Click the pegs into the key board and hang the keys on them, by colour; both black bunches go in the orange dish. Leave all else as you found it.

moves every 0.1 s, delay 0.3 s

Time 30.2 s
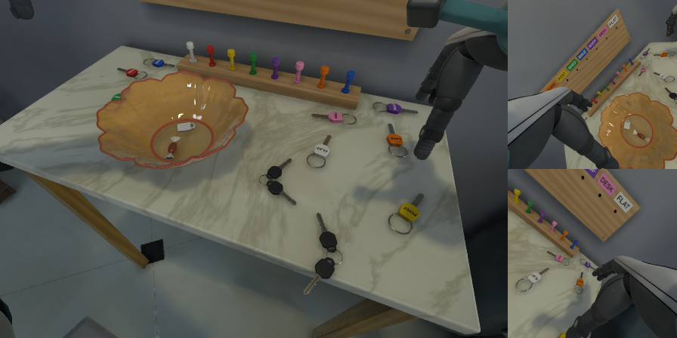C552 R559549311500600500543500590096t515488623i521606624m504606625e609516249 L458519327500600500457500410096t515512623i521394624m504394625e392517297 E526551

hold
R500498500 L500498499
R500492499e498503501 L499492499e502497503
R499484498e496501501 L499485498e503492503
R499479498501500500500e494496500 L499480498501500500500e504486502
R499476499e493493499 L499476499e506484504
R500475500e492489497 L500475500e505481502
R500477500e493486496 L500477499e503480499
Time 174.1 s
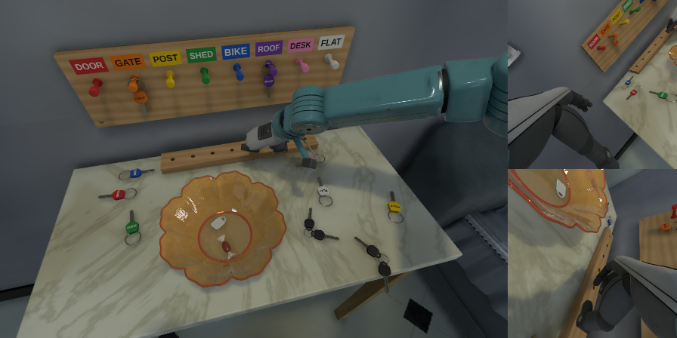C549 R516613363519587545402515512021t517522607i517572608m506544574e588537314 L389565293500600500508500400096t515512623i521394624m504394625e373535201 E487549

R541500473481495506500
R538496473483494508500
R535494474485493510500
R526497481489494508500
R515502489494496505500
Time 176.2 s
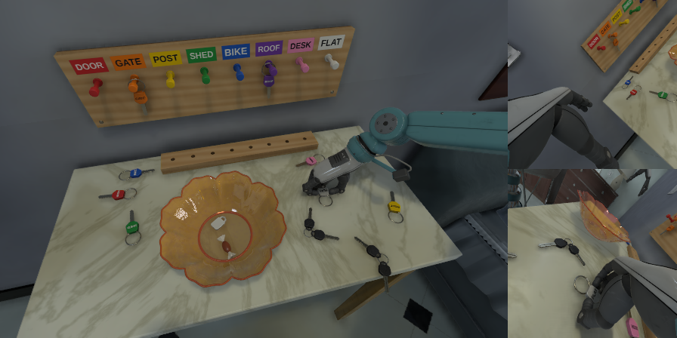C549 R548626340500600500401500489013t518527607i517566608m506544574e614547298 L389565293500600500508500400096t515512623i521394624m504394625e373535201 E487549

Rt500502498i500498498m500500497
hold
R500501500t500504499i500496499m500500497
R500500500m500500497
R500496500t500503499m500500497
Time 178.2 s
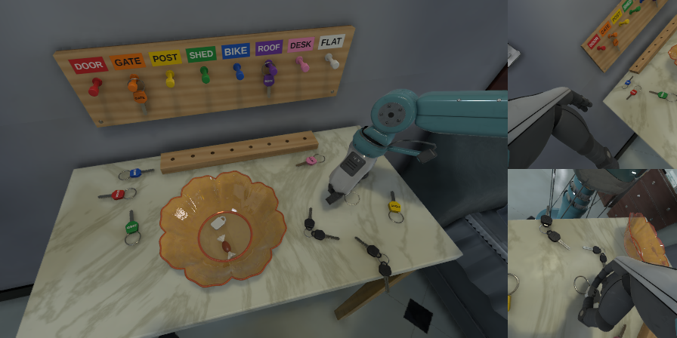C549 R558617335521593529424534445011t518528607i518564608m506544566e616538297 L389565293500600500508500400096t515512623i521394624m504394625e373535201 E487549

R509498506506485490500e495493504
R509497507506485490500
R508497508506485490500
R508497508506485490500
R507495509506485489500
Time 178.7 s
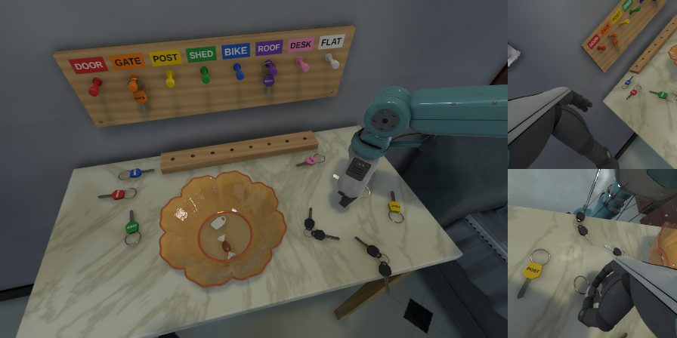C549 R564616339526584548453555431011t518528607i518564608m506544566e614535299 L389565293500600500508500400096t515512623i521394624m504394625e373535201 E487549

R506494510506486489500
R506494511506486489500
R506494512506486489500
R505493512507486489500
R504492512506487489500
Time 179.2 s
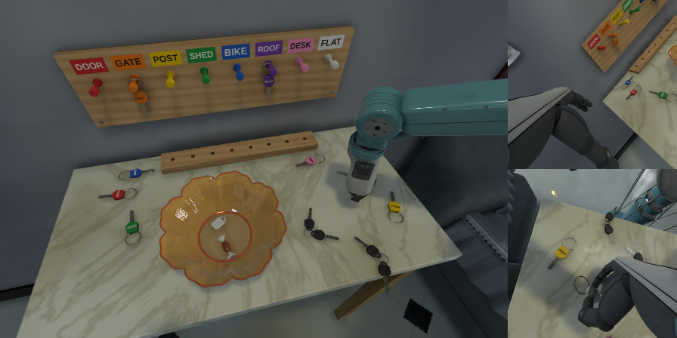C549 R568613345526572564484569429011t518528607i518564608m506544566e612534301 L389565293500600499508499400096t515512623i521394624m504394625e373535201 E487549

R502494507504492493500
hold
R500500500
hold
hold
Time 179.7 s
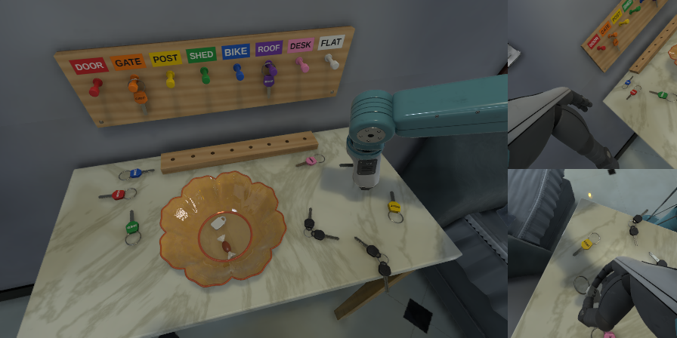C549 R570610350522562575510576435011t518528607i518564608m506544566e610532302 L389565293500600499508500400096t515512623i521394624m504394625e373535201 E487549

hold
R501496505503494495500e495495503
R501492511505488490500
R501489514506487488500
R501488514507487488500e498503502
R499487514507487488500e498504502
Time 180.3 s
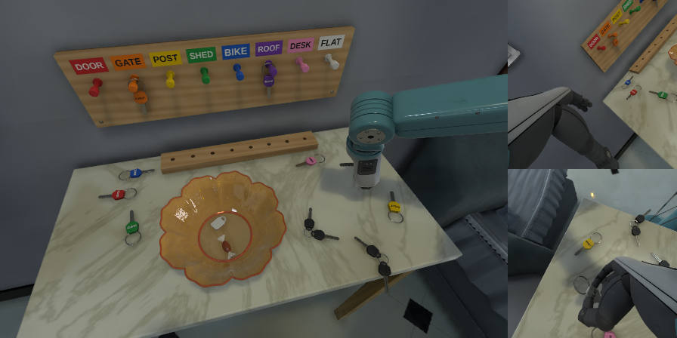C549 R570609351521560577514576437011t518528607i518564608m506544566e609532303 L389565293500600499508499400096t515512623i521394624m504394625e373535201 E487549

R499487514507488487500
R496485514508488487500
R496485513508488487500e496503503
R495485513508488487500e496504503
R495484513508489487500
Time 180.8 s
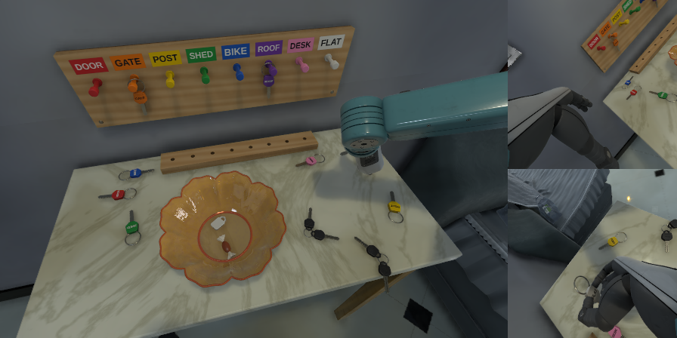C549 R569602359513546588545576454011t518528607i518564608m506544566e606531305 L389565293500600500508500400096t515512623i521394624m504394625e373535201 E487549

R492482513508489487500
R491482513509489487500e493499504
R490482513509489487500e496504503
R490482512509490486500
R488481511510490486500
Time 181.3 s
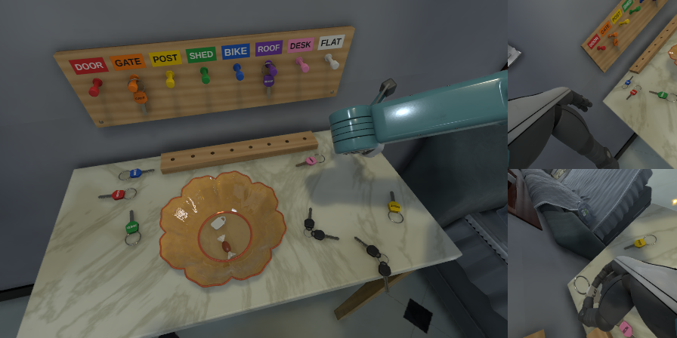C549 R565592367501528596572566480011t518528607i518564608m506544566e602530307 L389565293500600499508499400096t515512623i521394624m504394625e373535201 E487549

R486481511510490487500
R485481511510491487500
R484481513511492487500e491503505
R483482516511492487500e488505506
R483484518510493488500e490505505
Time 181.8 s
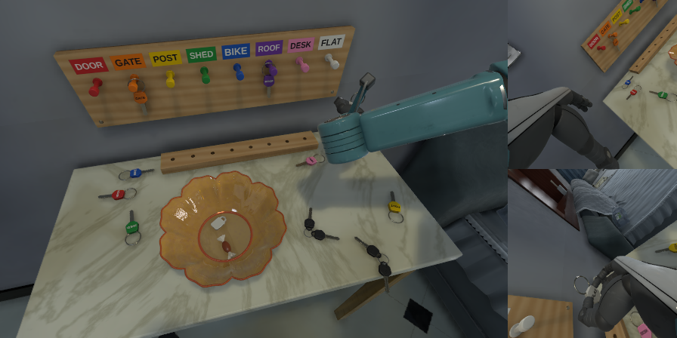C549 R559582373489514598587550503011t518528607i518564608m506544566e599530309 L389565293500600499508500400096t515512623i521394624m504394625e373535201 E487549

R487489516506495492500e494506503
R493495512503498497500e497506502
R498499507
hold
hold
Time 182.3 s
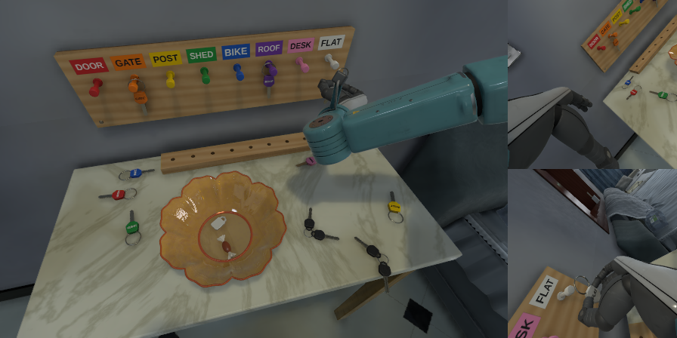C549 R550573382477501597594528522011t518528607i518564608m506544566e593533312 L389565293500600500508500400096t515512623i521394624m504394625e373535201 E487549

hold
R500500500
hold
hold
R499499503
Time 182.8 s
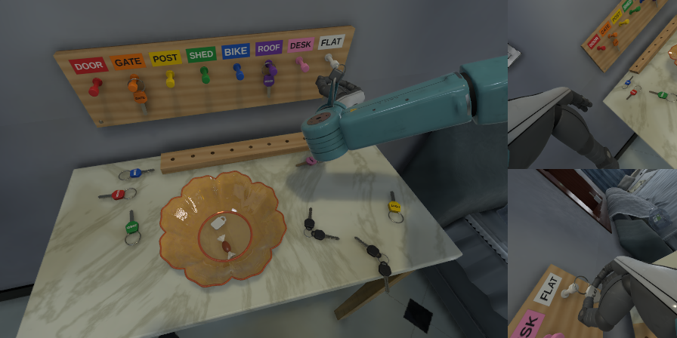C549 R550572383477500597594528522011t518528607i518564608m506544566e593533312 L389565293500600500508500400096t515512623i521394624m504394625e373535201 E487549

R499498506
R499498507
R499498507
R497499511
R496500515
R496500516
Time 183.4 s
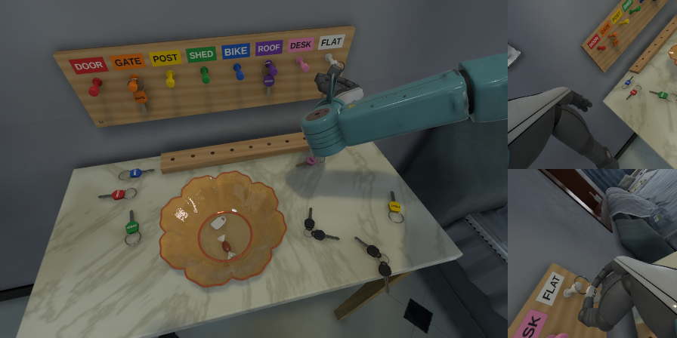C549 R549572385477500597594528522011t518528607i518564608m506544566e592532312 L389565293500600499508500400096t515512623i521394624m504394625e373535201 E487549

R497501514
R498503510
R499505506t500501499i500496498
R500505503t500501500i500499500
Rt500499500i500501500
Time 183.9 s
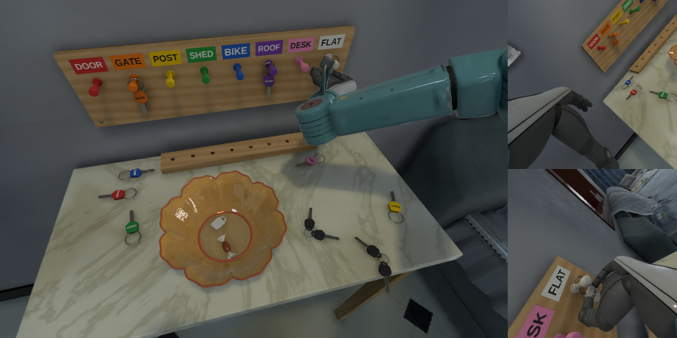C549 R547572392477500597594528522011t518528607i518564608m506544566e588533313 L389565293500600499508500400096t515512623i521394624m504394625e373535201 E487549

Rt500498500i500502500
Rt500497500i500502500
Rt500497500i500503500
Rt499495500i499506500m500500502
Rt499497500m500500505
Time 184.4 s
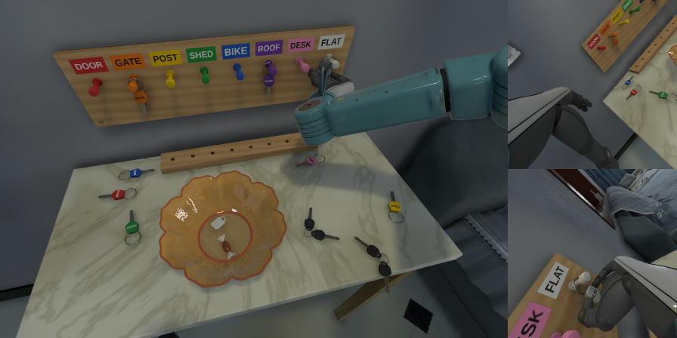C549 R547573394477500597594528522013t518526607i517566608m506544566e587534314 L389565293500600500508500400096t515512623i521394624m504394625e373535201 E487549

Ri499503499m500500506
Rm500500506
hold
R500501500
Rm500500501
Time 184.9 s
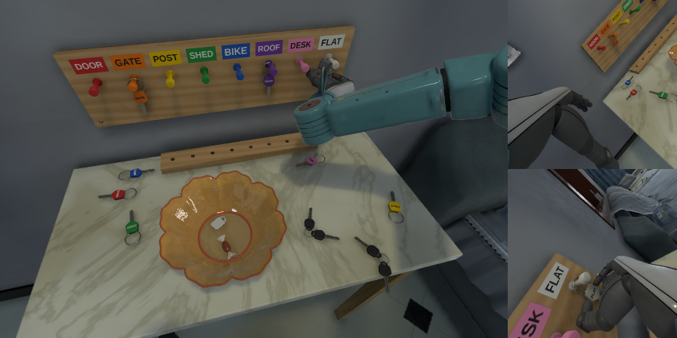C549 R547573394477500597594528522020t517522607i517571608m506543571e587534314 L389565293500600499508500400096t515512623i521394624m504394625e373535201 E487549

Rm500500501
hold
R500500499
R501500494
R503499487
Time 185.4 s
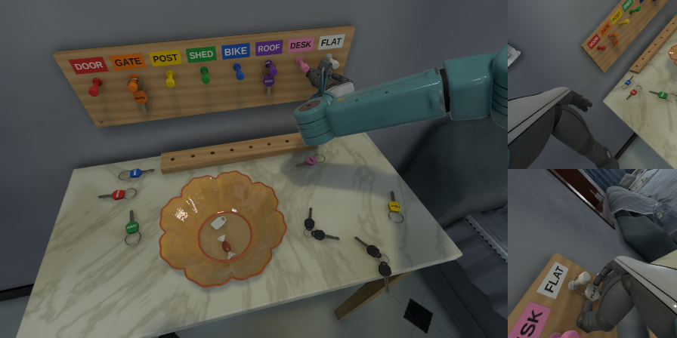C549 R547574394477500597594528522020t517522607i517571608m506543574e587534314 L389565293500600499508500400096t515512623i521394624m504394625e373535201 E487549

R505500481495500499500
R506500479489501498500
R509502476485503497500
R512505471483503497500
R515509467483503497500
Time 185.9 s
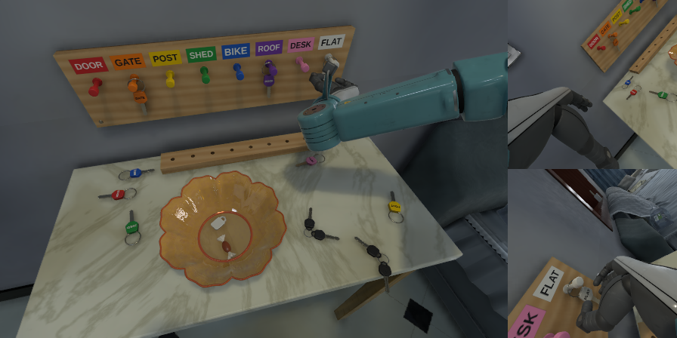C549 R549574387477505597594528520020t517522607i517571608m506543574e590533313 L389565293500600499508500400096t515512623i521394624m504394625e373535201 E487549

R518511465483503497500
R520514464482503497500
R521517462482503497500
R522519462482503497500e519497488
R524520462482503497500
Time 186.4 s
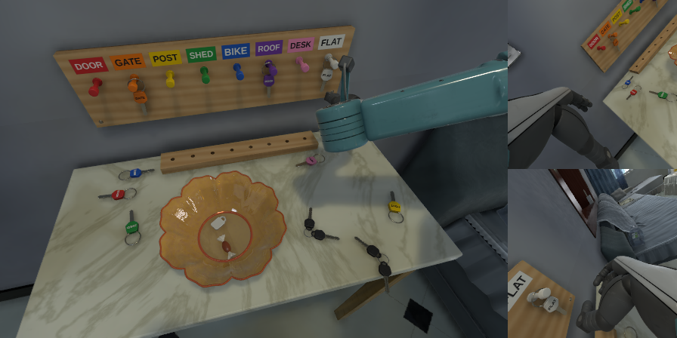C549 R557579371484535592596527507020t517522607i517571608m506543574e599529308 L389565293500600500508500400096t515512623i521394624m504394625e373535201 E487549

R524521462482503497500
R524523463482503497500
R523524464482503497500
R522524466482503497500
R521524468482503496500
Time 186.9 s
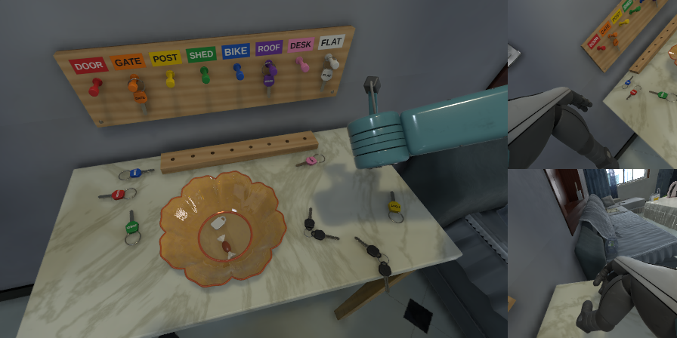C549 R570591350491564576598521494020t517522607i517571608m506543574e610528302 L389565293500600500508500400096t515512623i521394624m504394625e373535201 E487549

R520524471482503496500
R518523475482503497500
R516523479482503497500
R513521483483503497500
R509519488483502497500e495501505
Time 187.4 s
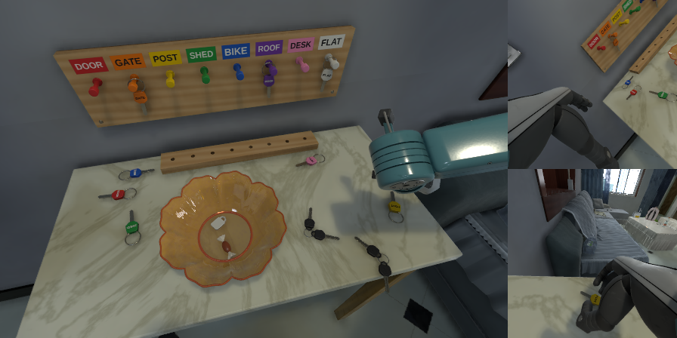C549 R581604332499586552598511484020t517522607i517571608m506543574e618532296 L389565293500600500508500400096t515512623i521394624m504394625e373535201 E487549

R506516493487502498500
R503512497492501499500
R501507499496500499500
hold
hold
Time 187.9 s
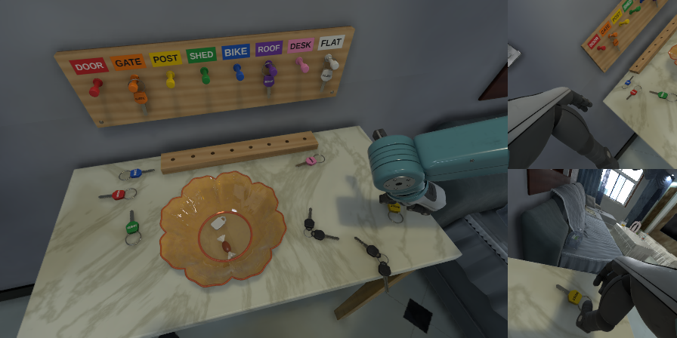C549 R587615324505596526597501478020t517522607i517571608m506543574e617534296 L389565293500600500508500400096t515512623i521394624m504394625e373535201 E487549

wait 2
R502510506
R504519511
R504521511
R503517509t500503499i500497500
R502513505t501505499i501495500
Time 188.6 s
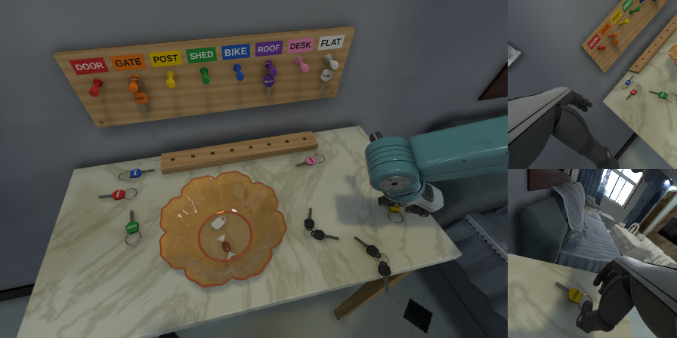C549 R588618325506597524598500478020t517522607i517571608m506543574e616536298 L389565293500600500508500400096t515512623i521394624m504394625e373535201 E487549

R501508502
R500504501i500495500
R500502501t500502500i500495500
R500501500
Rt499498500i500499500
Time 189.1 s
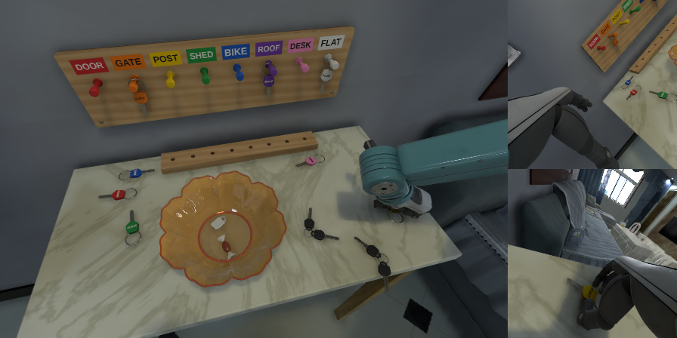C549 R589626328506597524598500478014t517526606i517567608m506543574e613539300 L389565293500600499508500400096t515512623i521394624m504394625e373535201 E487549

Rt499500500i500498499m500500499
Rt500501499m500500497
Rt500503500i500497499
Rm500500497
Rt500503499i500497499m500500497
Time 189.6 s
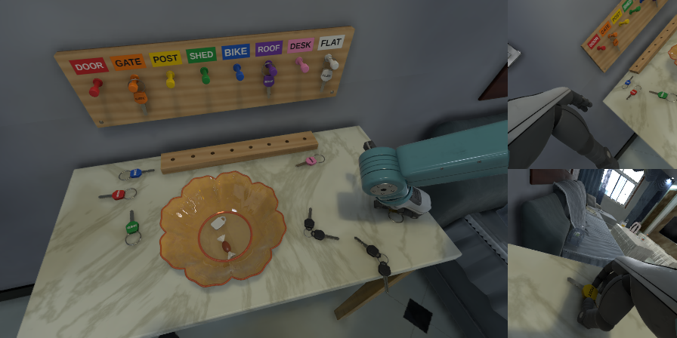C549 R589626329506597524598500478012t517526606i518564608m506543574e613539300 L389565293500600499508500400096t515512623i521394624m504394625e373535201 E487549

R500496500i501496499m500500497
R500492500500501501500m500500497
R497487501500505505500t500502499m500500497
R495484502500510510500
R492484502500513513500
R489486503500514514500
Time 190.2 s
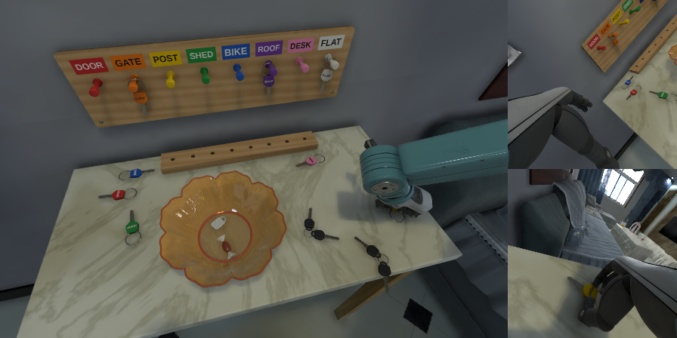C549 R589625328505597524597500477010t518529606i518564608m506543568e614539299 L389565293500600499508499400096t515512623i521394624m504394625e373535201 E487549

R485486503500514514500
R482486504500514514500e505494495
R479485504500514514500e503493497
R476485505500514515500e502494498
R473485506500513515500e500495500
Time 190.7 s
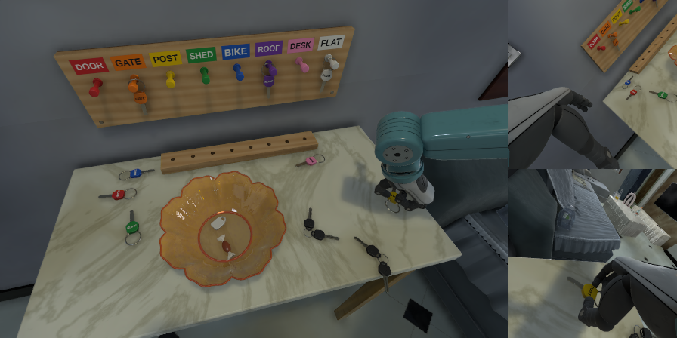C549 R582616330487596525586523454010t518529606i518564608m506543566e619535294 L389565293500600499508500400096t515512623i521394624m504394625e373535201 E487549

R471485506500513514500
R469485506500514514500
R467485507500514514500
R465485507500513514500
R463485507500513514500
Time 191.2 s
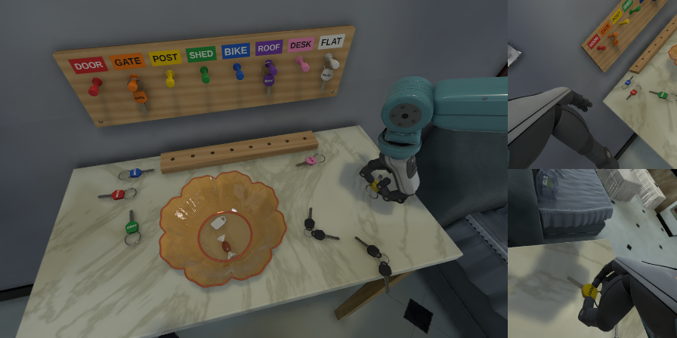C549 R569608332471591530565542437010t518529606i518564608m506543566e619532294 L389565293500600499508500400096t515512623i521394624m504394625e373535201 E487549

R462485507500514515500
R460485508500514515500e492497507
R460485509500514514500e489496509
R459485509500513514500e489498509
R458486508500513515500e489501509
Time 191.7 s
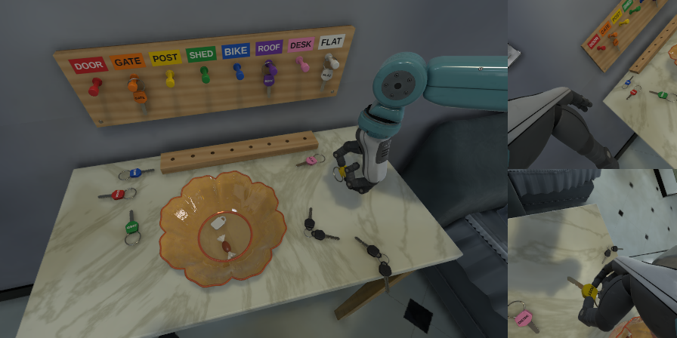C549 R547599337456580540531555423010t518529606i518564608m506543566e615531298 L389565293500600499508500400096t515512623i521394624m504394625e373535201 E487549

R457486509501514515500e488499509
R457486509501514514500
R457486510501514514500
R458487510500513515500
R458487509500513515500
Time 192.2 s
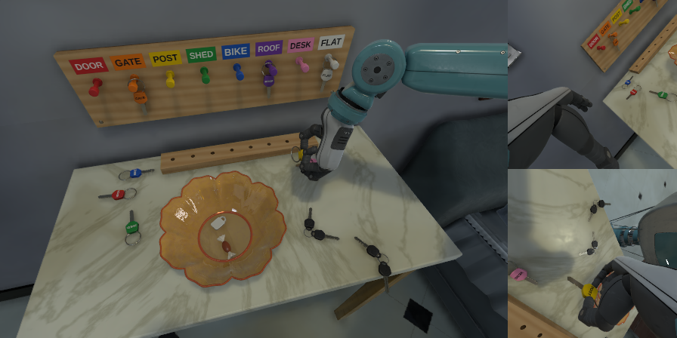C549 R527592341449569551499559419010t518529606i518564608m506543566e609531303 L389565293500600499508499400096t515512623i521394624m504394625e373535201 E487549

R459488509500514515500e483498510
R459488509501514515500
R461489510501514514500
R462489510501514514500
R464490510501514514500
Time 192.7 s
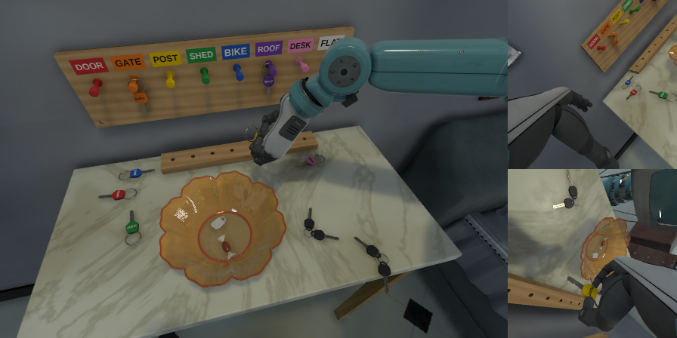C549 R504584347448556565463554424010t518529606i518564608m506543566e600531308 L389565293500600499508499400096t515512623i521394624m504394625e373535201 E487549

R465491509500513514500
R467492509500513514500
R468492509501514514500
R471493509501514515500
R474494510501514515500
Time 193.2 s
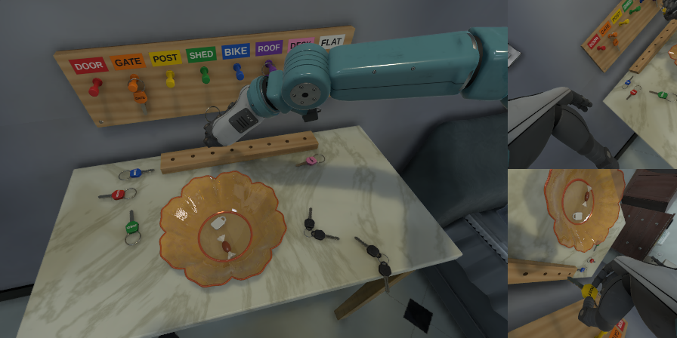C549 R484578352453542578433540438010t518529606i518564608m506543566e588531313 L389565293500600499508500400096t515512623i521394624m504394625e373535201 E487549

R477495511501514515500
R479495510501515514500
R483496509501515514500
R487497508500514514500
R491499508500510510500
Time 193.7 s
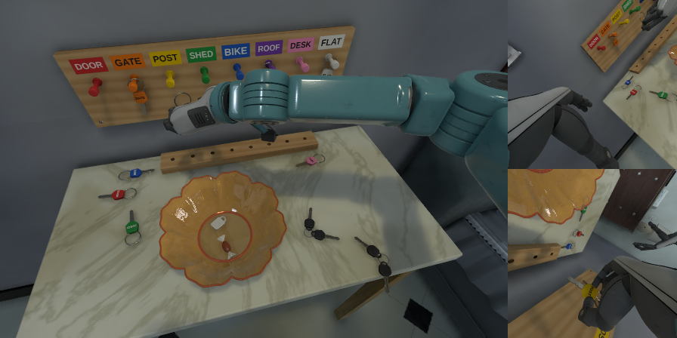C549 R468574358466530589410517459010t518529606i518564608m506543566e574554315 L389565293500600499508499400096t515512623i521394624m504394625e373535201 E487549

R494500507501506506500
R498500505501503503500
Rt501501499m500501499
hold
hold
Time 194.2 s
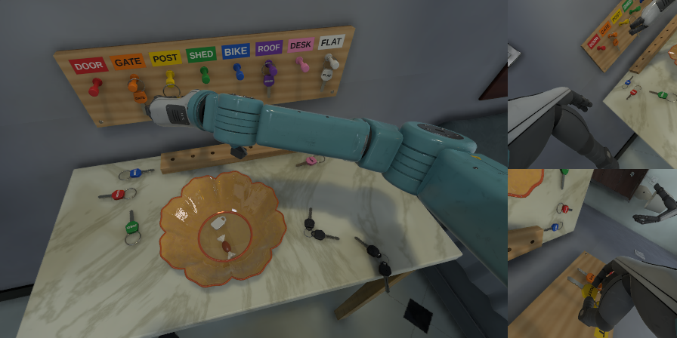C549 R462572362477526594403501476010t518529606i518564608m506543566e567565312 L389565293500600499508499400096t515512623i521394624m504394625e373535201 E487549

hold
R498499505
R496497510
R495498514
R495500516
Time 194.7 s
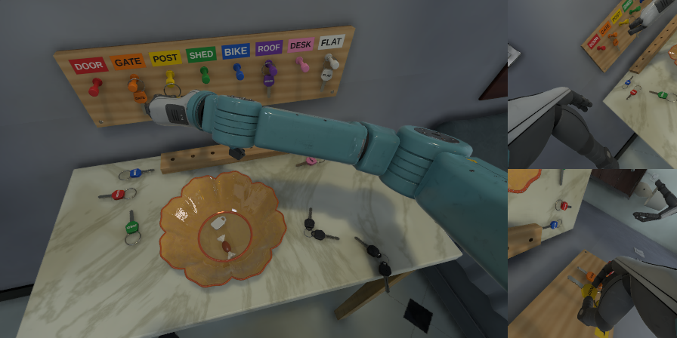C549 R462572362478525594403500477011t519529606i518564608m506544565e566566312 L389565293500600499508500400096t515512623i521394624m504394625e373535201 E487549

R496500516
R497501514
R498503510
R500505508i500497498
R501506508t500501500i500499500m500500502
